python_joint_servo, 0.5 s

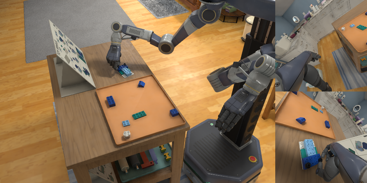R joints 51 48 -3 53 37 -99 -89, 476 -512 23, 0 -7 -100, 70 71 -5, 8, tips 18 31 106, 18 63 108, 6 45 64, -10 42 56, -22 42 51. L joints -44 50 65 135 -31 -116 -51, 382 238 180, 0 0 -100, -100 0 0, 96, tips 15 12 123, 21 -106 124, 4 -106 125, -13 -107 122, -28 -104 102. Torso joints 538. Camera 1009 638 920, -38 -65 -65, -84 53 -5
right.servo_j([0.883, 0.830, -0.050, 0.932, 0.645, -1.724, -1.547])
right.gripper.move(0.008)
right.move_thumb(0.018, 0.031, 0.106)
right.move_index(0.018, 0.063, 0.108)
right.move_middle(0.006, 0.045, 0.064)
right.move_ring(-0.010, 0.042, 0.056)
right.move_little(-0.022, 0.042, 0.051)
left.servo_j([-0.762, 0.864, 1.140, 2.362, -0.543, -2.020, -0.894])
left.gripper.move(0.096)
left.move_thumb(0.015, 0.012, 0.123)
left.move_index(0.021, -0.106, 0.124)
left.move_middle(0.004, -0.106, 0.125)
left.move_ring(-0.013, -0.107, 0.122)
left.move_little(-0.028, -0.104, 0.102)
torso.move(0.538)

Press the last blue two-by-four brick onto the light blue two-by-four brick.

right.servo_j([0.844, 0.829, -0.041, 0.989, 0.648, -1.745, -1.456])
right.gripper.move(0.020)
right.move_thumb(0.017, 0.022, 0.106)
right.move_index(0.017, 0.072, 0.107)
right.move_middle(0.006, 0.044, 0.073)
right.move_ring(-0.010, 0.041, 0.065)
right.move_little(-0.021, 0.039, 0.060)
left.servo_j([-0.762, 0.864, 1.141, 2.361, -0.542, -2.020, -0.894])
